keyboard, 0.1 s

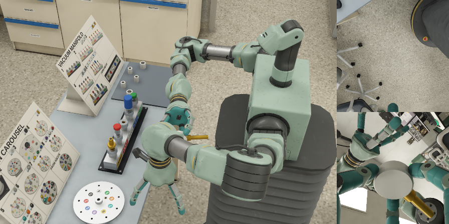R 41 985 944, -1 -3 -100, 97 23 -2, 43, tips 0 -28 146, 26 15 146, -26 15 146. L -15 1028 753, 0 100 0, 21 0 98, 142, tips 0 82 147, 71 -41 147, -71 -41 147. Base. Camera 2190, 1 68 73, 100 -1 0

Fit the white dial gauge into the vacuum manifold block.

R> r1 x15
